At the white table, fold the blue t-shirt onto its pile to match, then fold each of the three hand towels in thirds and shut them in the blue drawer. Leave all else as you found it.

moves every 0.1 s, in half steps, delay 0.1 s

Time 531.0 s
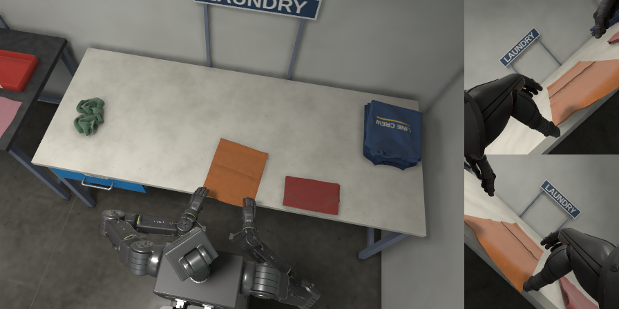C563 R520893381501582557501443582075t512495605i518583605m504583605r489583602l476583588e575873285 L472893393521582553471557423076t512505605i518417605m503417605r489416602l477418589e381857353

R504536511508500499500 L500536520506500499500
R506552515510500500500e483510492 L500552530510500497500
R508558516511500498500e480512493 L502556534511500496500
R508558516510500500500e479514494 L502558534511500496500
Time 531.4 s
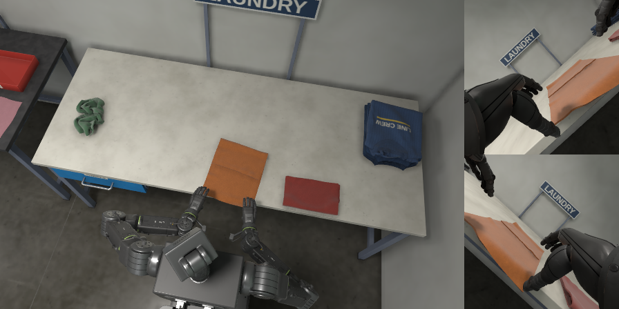C563 R520897383501580560501440580075t512495605i518583605m504583605r489583602l476583588e573874284 L472898396521580555471559425075t512505605i518417605m503417605r489416602l477418589e381858353

R506558515510500500500e475516494 L502558534511500496500
R506558515510500500500e472518494 L500558533510500497500
R506558515510500500500e471518496 L500556533510500497500
R504548511508500499500e476516499 L501548526
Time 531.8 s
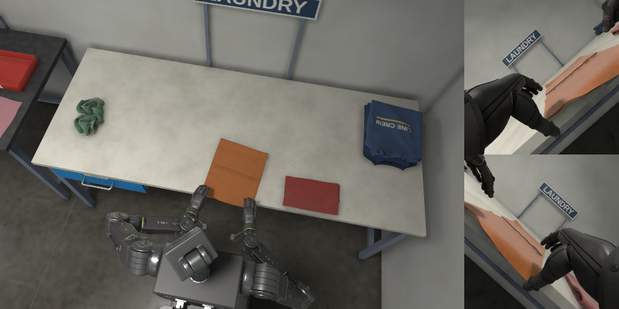C563 R521907386501577564501436577075t512495605i518583605m504583605r489583602l476583588e569876283 L472907402523576560473565429075t512505605i518417605m503417605r489416602l477418589e385862352

R502538507 L501536516504500498500
R502528504 L501528506
R502524501 L500522503
R502522501 L499522502
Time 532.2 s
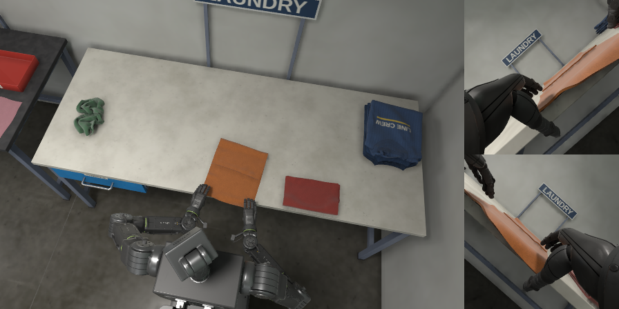C563 R522914388501574567501433574075t512495605i518583605m504583605r489583602l476583588e566878283 L472914405524574562474567431075t512505605i518417605m503417605r489416602l477418589e388864352

R502522501 L500522503
R500522503 L500522503
R500520503 L502520501
R499514502 L500514500
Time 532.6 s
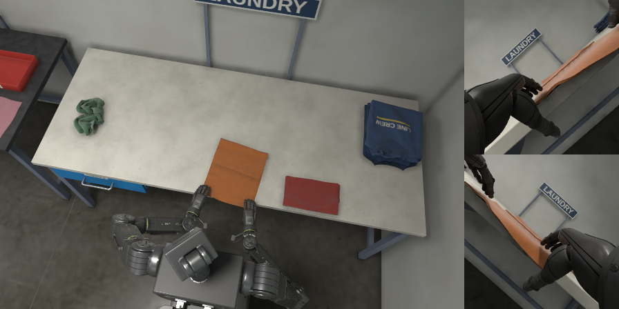C563 R522917388501574567501433574075t512495605i518583605m504583605r489583602l476583588e564879283 L472918406524574562474567430075t512505605i518417605m503417605r489416602l477418589e389866351

R500508500
hold
Li500501500
Ri499499500 Lm500501500
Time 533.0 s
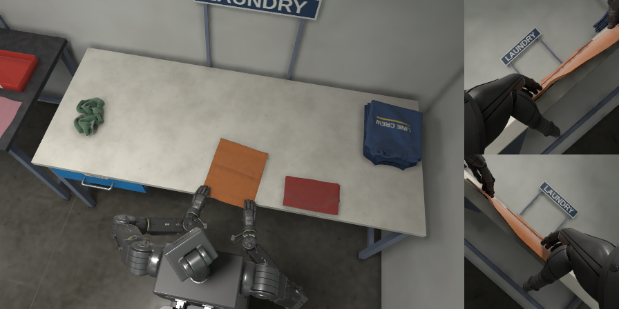C563 R522919388501574567501433574076t512495605i518584605m504583605r489583602l476583588e564880284 L472919406524574563474567431076t512505605i518416605m503416605r489416602l477418589e390866351

Li500502500
Lm500502500
R500500500502500501500t500501500r500499500l501499501 L498502499503500500500t500499500r500503500l500501500
R500502500510500500500i500498501m500498501 L499504494510500497500
R500506503520500500500i500497500m500499500r500497500l500498501 L499506492518500493500i500503500
